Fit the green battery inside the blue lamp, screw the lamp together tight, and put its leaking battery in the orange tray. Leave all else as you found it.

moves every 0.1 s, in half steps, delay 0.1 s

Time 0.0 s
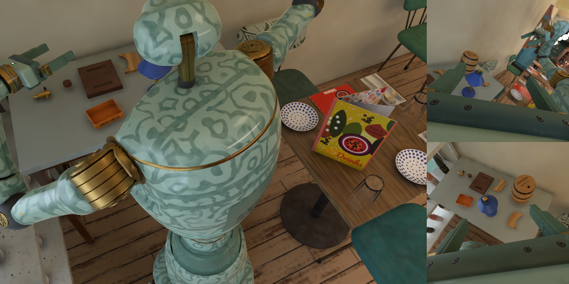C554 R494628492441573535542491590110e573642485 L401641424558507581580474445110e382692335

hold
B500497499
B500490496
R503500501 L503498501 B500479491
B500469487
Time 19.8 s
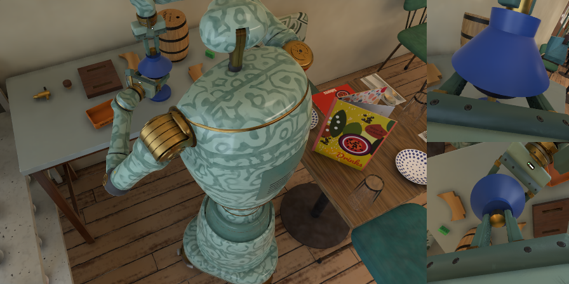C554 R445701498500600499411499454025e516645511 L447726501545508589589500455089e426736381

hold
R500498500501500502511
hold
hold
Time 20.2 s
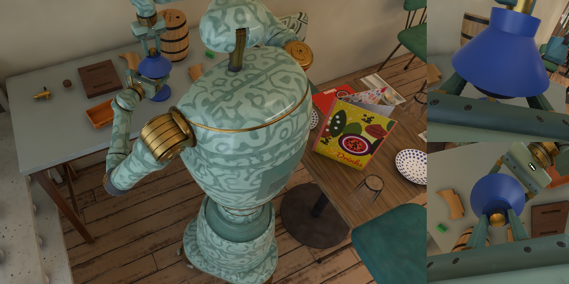C554 R445701498499600499412499452036e516645511 L447726501545508589589500455089e426736381

hold
R501498497501506502500
R502498499500530500500
R502498499500558500500
R502498499500588500500
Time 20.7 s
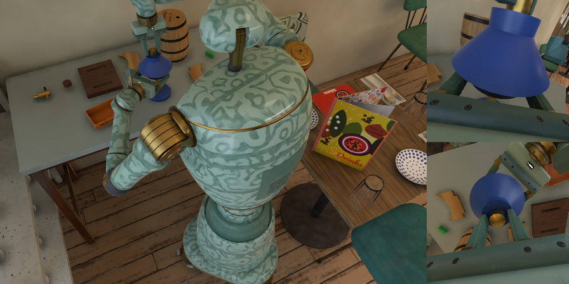C554 R445701498499600499408498460036e517645512 L447726501545508589589500455089e426736381

R501498497500608500500
R501498497500616500500e497514503
R501498497500620500500
R502500499500620500500
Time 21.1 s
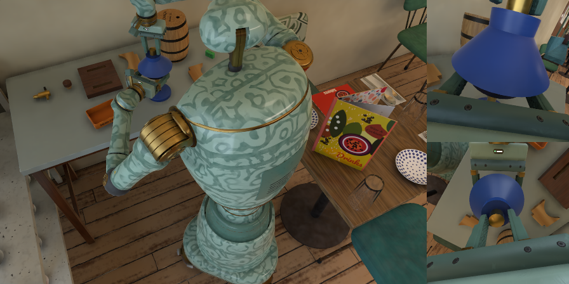C554 R445701498499600499405499530036e516647512 L447726501545508589589500455089e426736381

R502500499500620500500
R502498499500618500500
R502498499500618500500
R501498497500618500500
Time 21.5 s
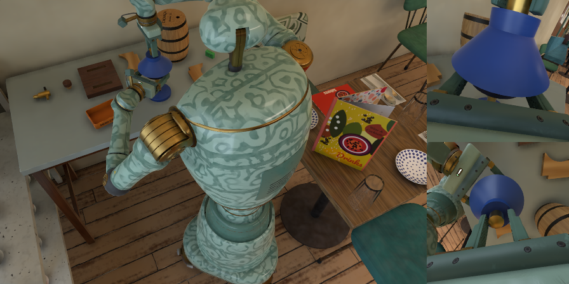C554 R445701498500600499461501592036e516649512 L447726501545508589589500455089e426736381

R501500497500618500500
R501498497500620500500
R501498497500620500500e502520506
R501498497500620500500
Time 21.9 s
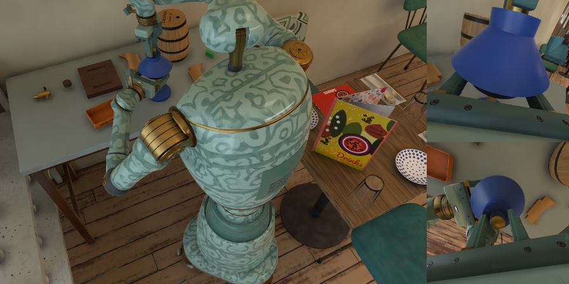C554 R445701498500600499534501594036e516651513 L447726501545508589589500455089e426736381

R501500497500620500500
R502500499500620500500
R502498499500618500500
R501498497500618500500
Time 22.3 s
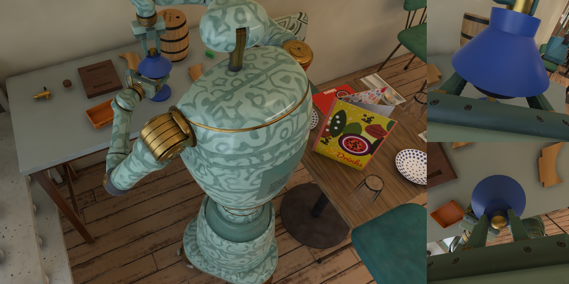C554 R445701498499600498597501526036e515655514 L447726501545508589589500455089e426736381

R501498497500618500500
R501500497500620500500e494526502
R501500497498620501500
R501498497498620501500
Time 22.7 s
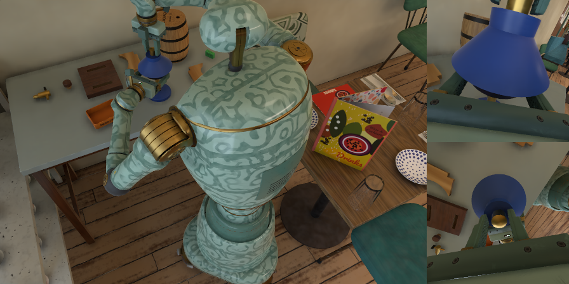C554 R445701498499600499583500444036e515659514 L447726501545508589589500455089e426736381

R502498499499616498500
R502498499499600498500
R499498498500578500500
R501498497500544500500
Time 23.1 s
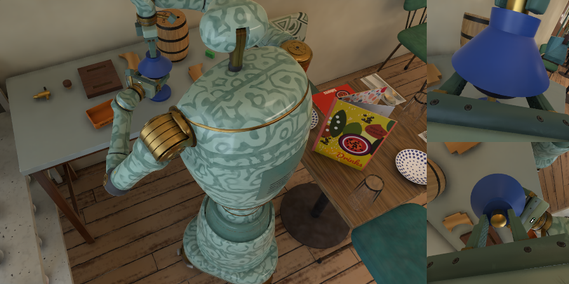C554 R445701498499600498516499401036e514663514 L447726501545508589589500455089e426736381

R501500497500516500500
hold
hold
R502498499500500500464
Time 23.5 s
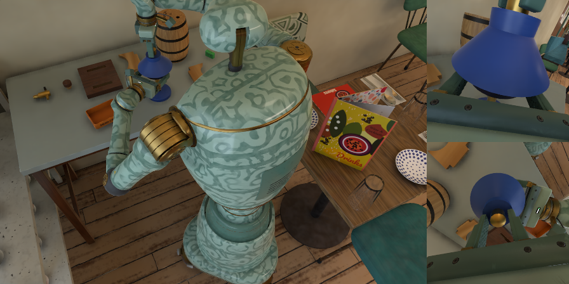C554 R445701498498600499496498400036e514664514 L447726501545508589589500455089e426736381

hold
hold
hold
R502498499500494500500
R502498499500470500500
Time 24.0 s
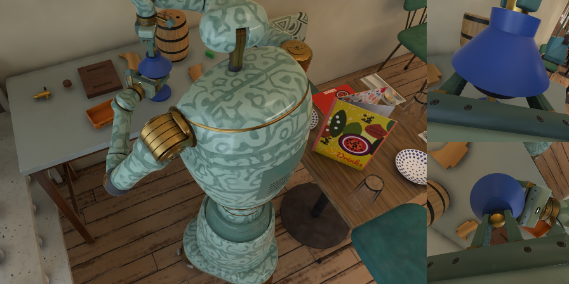C554 R445701498499600498496498400025e514664514 L447726501545508589589500455089e426736381

R502498499501442502500
R503498501501412502500
R501498502501392502500
R501498502502384499500
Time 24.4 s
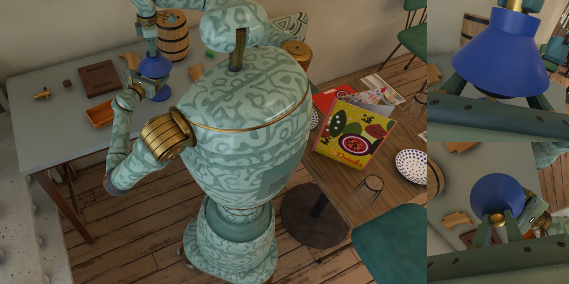C554 R445701498498600498534499406025e514662515 L447726501544508589589500455089e426736381

R501498502503380501500
R501498504503380501500e506484500
R501498504503380501500
R499498504503380501500
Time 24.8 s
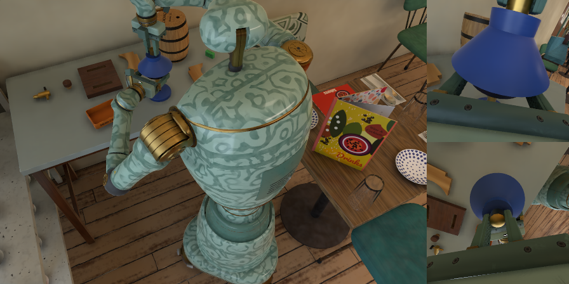C554 R445701497499600497593500463025e515658514 L447726501544508589590499455089e426736381

R499498503503380503500
R499498504501380504500
R499498504501380502500
R499498503501380502500
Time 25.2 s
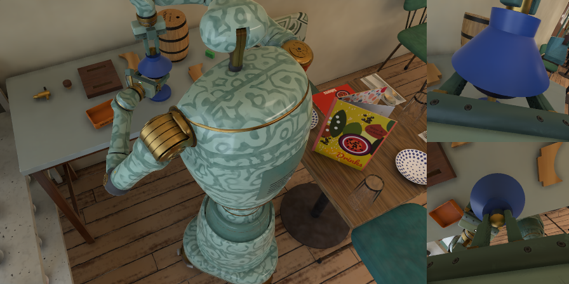C554 R445701497500600498589501546025e515654513 L447726501544508589590499455089e426736381

R499498503501382504500 L503498497
R499498503501380504500e504492501
R497498503501380502500
R496498501501380502500
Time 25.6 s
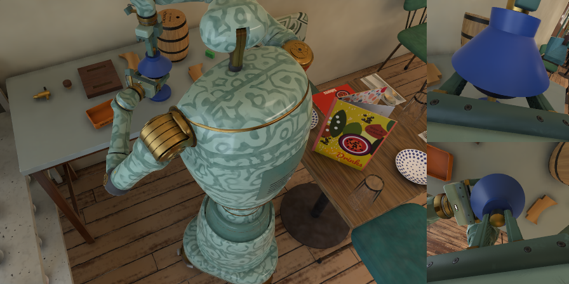C554 R445701498500600498524502597025e516651513 L447726501544508589590499455089e426736381

R498498501501380502500
R498498501501380502500
R498498501501380502500
R498498501503380501500
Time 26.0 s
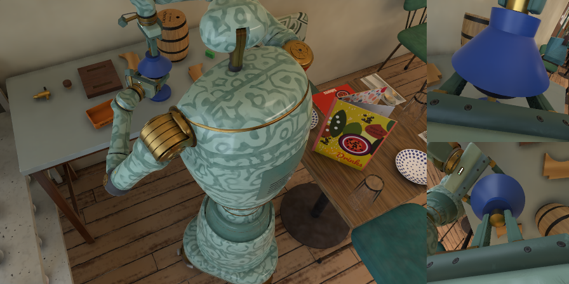C554 R445701498500600498442501581025e516648512 L447726501544508589590499455089e426736381

R498498501503380503500
R498498501501380502500
R498498501501384502500
R497498499501400502500
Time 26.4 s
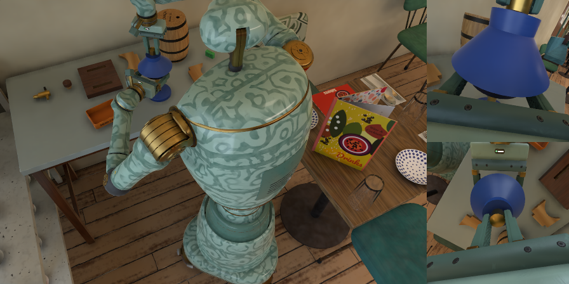C554 R445701498499600499400500509025e516646511 L447726501545508589589499455089e426736381

R500498500501422502500
R500498500501454502500
hold
hold
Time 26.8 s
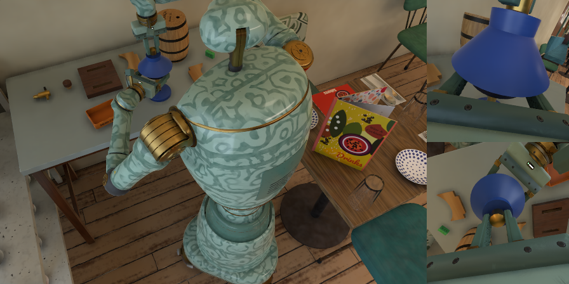C554 R445701498499600499411499454025e517645511 L447726501545508589589500455089e426736381

R500498500501500502500
R500498500501500502511
hold
hold
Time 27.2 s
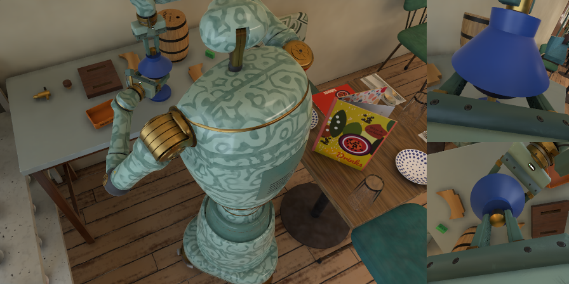C554 R445701498499600499412499453036e517645511 L447726501545508589589500455089e426736381

hold
R501498497500504500500e499508504
R502498499500528500500
R502500499500558500500
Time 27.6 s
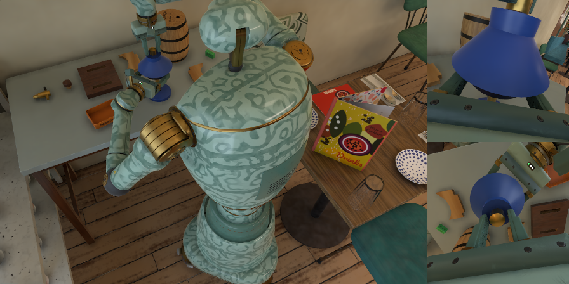C554 R445700498499600499411498455036e517645511 L447726501545508589589500455089e426736381

R502498499500588500500
R501498497500608500500
R501498497500618500500
R502500499500618500500
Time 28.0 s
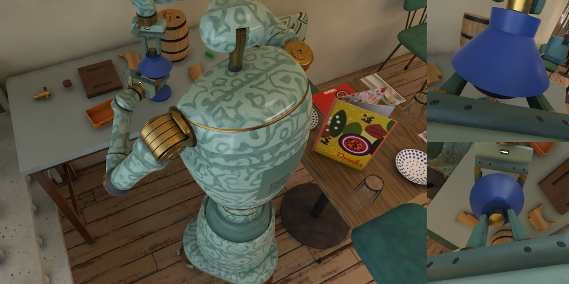C554 R445700498499600499402499520036e516646512 L447726501545508589589500455089e426736381

R502500499500618500500
R502498499500620500500
R501498497500620500500
R501498497498620501500
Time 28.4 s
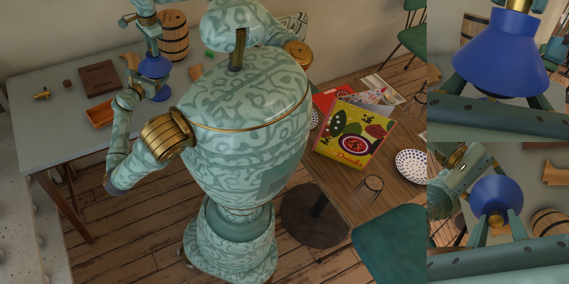C554 R445700498499600499451500587036e516648512 L447726501545508589589500455089e426736381

R501500497500620500500e497520505
R502500499500618500500
R501500497500618500500
R501498497500620500500
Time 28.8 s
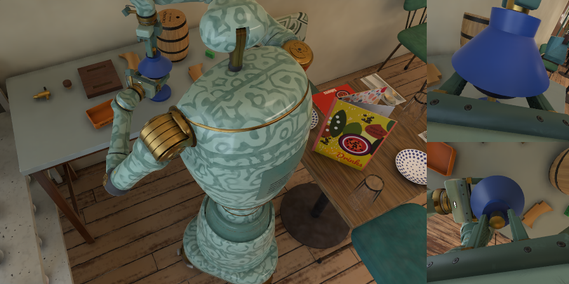C554 R445701498499600499534502594036e516651513 L447726501545508589589500455089e426736381

R499498498500620500500
R500498500500620500500
R502500499500618500500
R502500499500620500500
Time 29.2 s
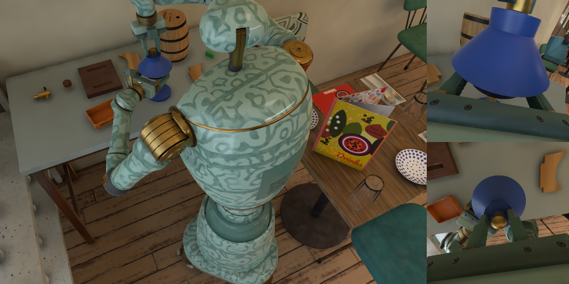C554 R445701498499600499593501536036e515654514 L447726501545508589589500455089e426736381

R501498497500620500500
R501498497498620501500
R501498497498618501500e497522503
R501500497499620498500
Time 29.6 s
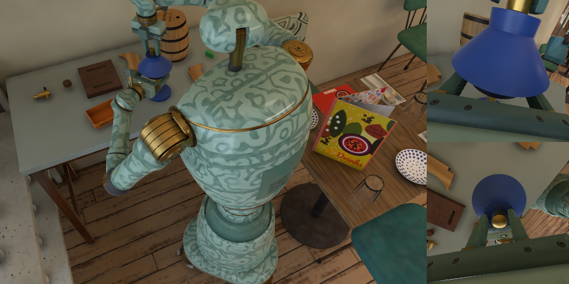C554 R445700498498600498588501453036e515657514 L447726501545508589589500455089e426736381

R501500497499618498500
R501498497500616500500
R502498499500600500500
R502498499500578500500
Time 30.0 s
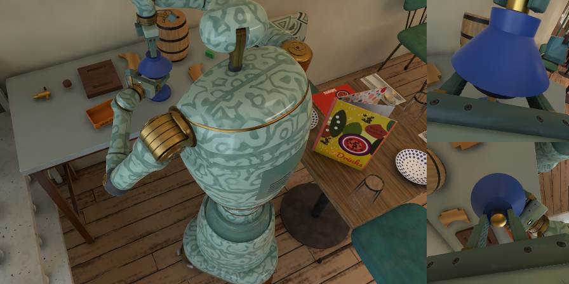C554 R445700498498600499524499403036e514661514 L447726501545508589589500455089e426736381

R502500499500544500500
R499498498500516500500
hold
hold
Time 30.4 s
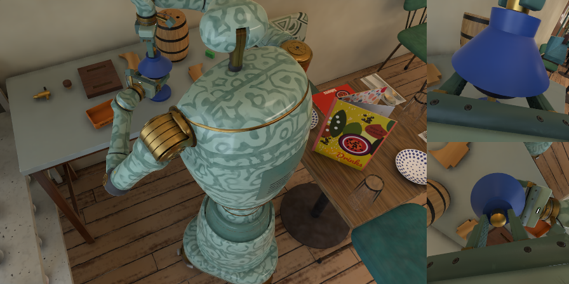C554 R445700498499600499496499400036e514663514 L447726501545508589589500455089e426736381

R502500499500500500464
hold
hold
R502498499
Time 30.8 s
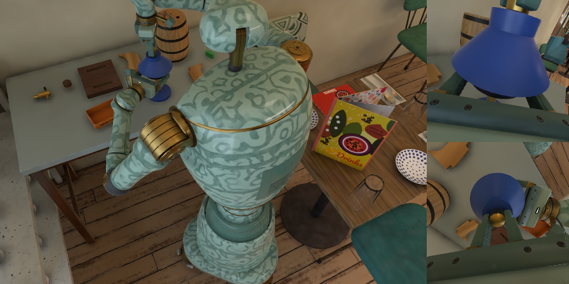C554 R445701498499600499496498400025e514663514 L447726501545508589589500455089e426736381

R502498499500494500500
R502498499500472500500
R502498499501442502500
R503498501501412502500e501494502
R503498501500392500500
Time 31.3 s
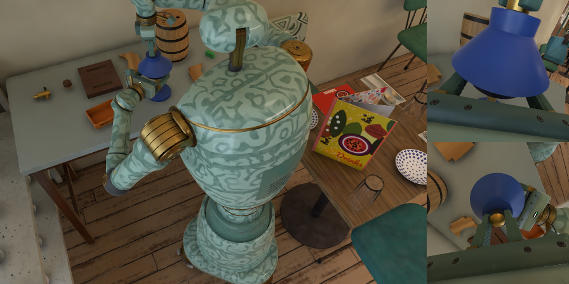C554 R445701498498600498517499401025e514662514 L447726501545508589589500455089e426736381

R501498502502382499500
R501498502503380501500
R501498502503380501500
R501498504501380502500
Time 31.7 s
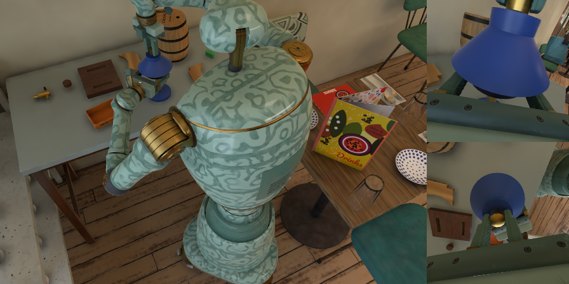C554 R445700497499600498583499444025e515659514 L447726501545508589589499455089e426736381

R501498504501380502500
R499498504503380503500
R499498503503380503500
R499498503501380504500
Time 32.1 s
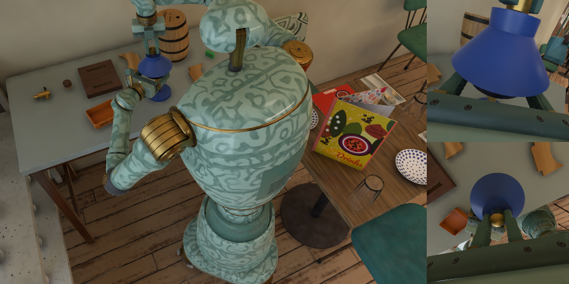C554 R445700498500600498597501526025e515654514 L447726501545508589589499455089e426736381

R499498503501380502500
R497498503501382502500
R497498503501380502500e501492497
R499498503501378504500
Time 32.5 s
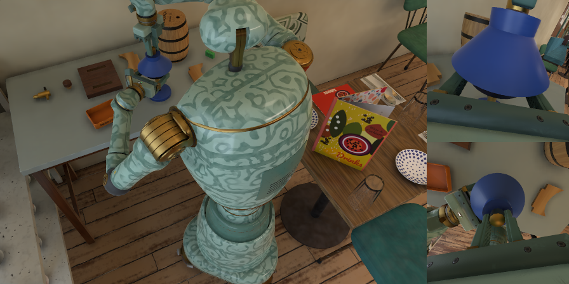C554 R445700498500600498544502590025e516650513 L447726501545508589589498455089e426736381

R499498503501380504500
R498498501501380502500
R496498501501380502500
R496498499501380502500
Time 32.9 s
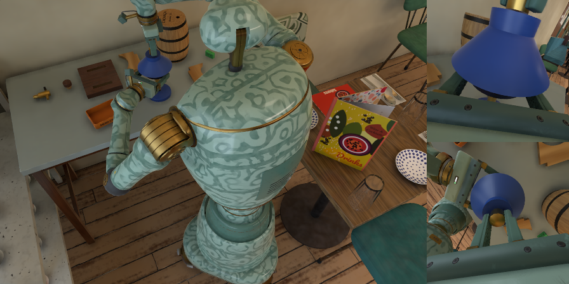C554 R445700498500600499461501592025e516648512 L447726501545508589590499455089e426736381

R498498501501380502500
R497498499501378504500
R497498499501380504500
R497498499501382502500
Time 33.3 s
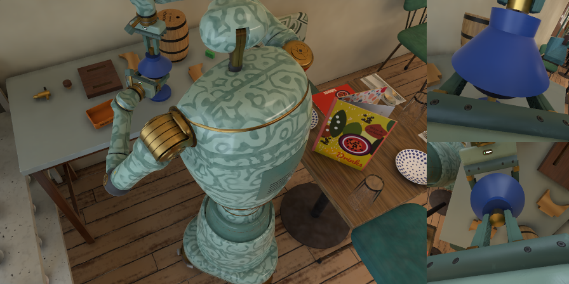C554 R445700498500600499405500530025e516646512 L447726501545508589589499455089e426736381

R497498499501398502500
R499498498501422502500
R500498500501454502500
hold
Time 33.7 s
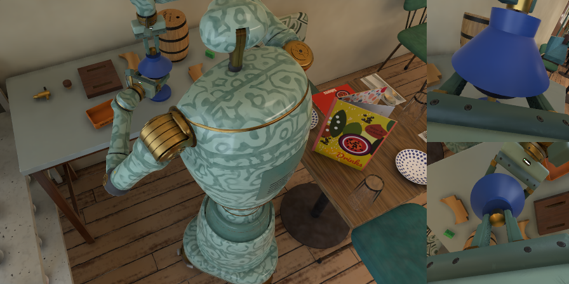C554 R445700498499600499409499460025e517645511 L447726500545508589589500455089e426736381

hold
hold
R500498500501500502511
hold
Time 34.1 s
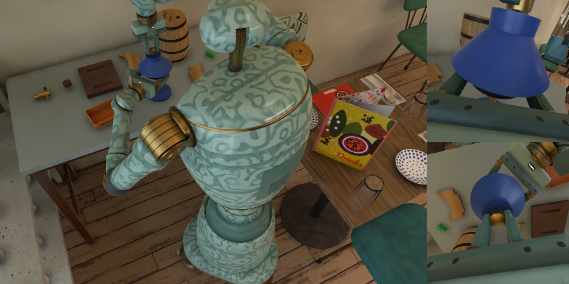C554 R445700498499600499412499453025e517644511 L447726501545508589589500455089e426736381

hold
R501498497
R501498497500516500500
R501498497500544500500e499506503
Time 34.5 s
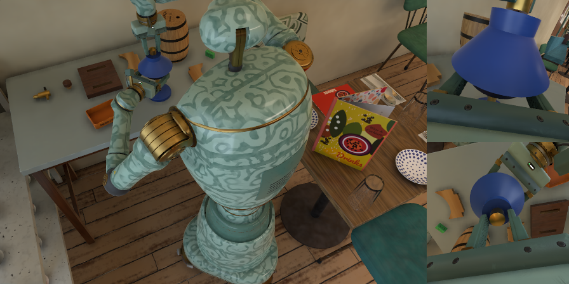C554 R445700498499600499411498454036e517644511 L447726501545508589589500455089e426736381

R501498497500574500500
R502500499500598500500
R502500499500612500500
R502500499500618500500
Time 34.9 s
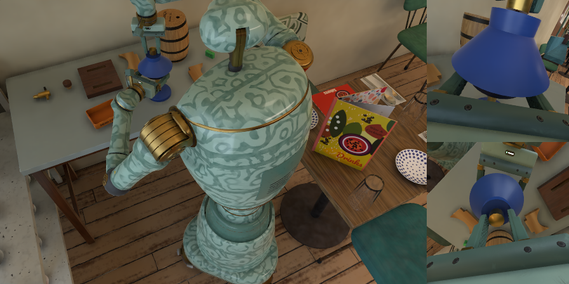C554 R445700498499600499400499509036e517646511 L447726501545508589589500455089e426736381

R501498497500620500500
R501498497500620500500e502516506
R501498497498618501500
R502500499498620501500
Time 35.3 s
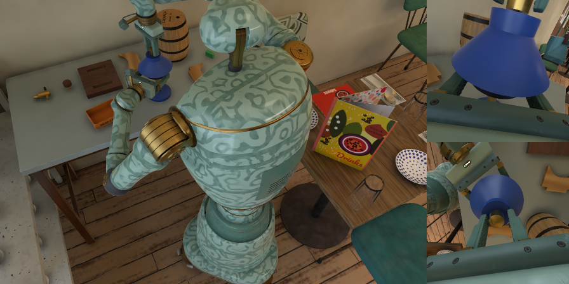C554 R445700498499600499442500581036e516647512 L447726501545508589589500455089e426736381

R502498499500620500500
R501500497500620500500
R501500497500620500500
R502498499500618500500
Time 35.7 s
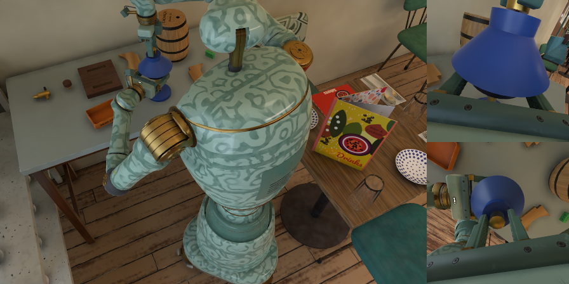C554 R445700498499600499524502597036e516650513 L447726501545508589589500455089e426736381

R500498500500618500500
R501498497499620498500
R501500497499620498500
R502498499500620500500e495522504
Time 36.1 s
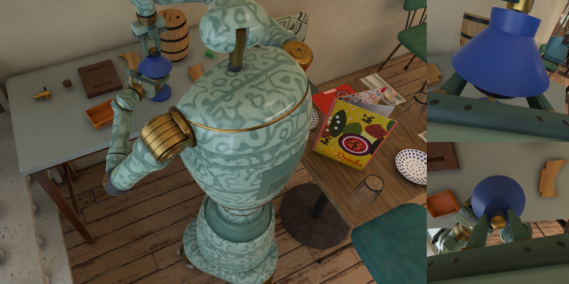C554 R445700498500600498589501546036e516652513 L447726501545508589589500455089e426736381

R502498499500618500500
R501500497500618500500
R499500498500620500500
R501498497500620500500
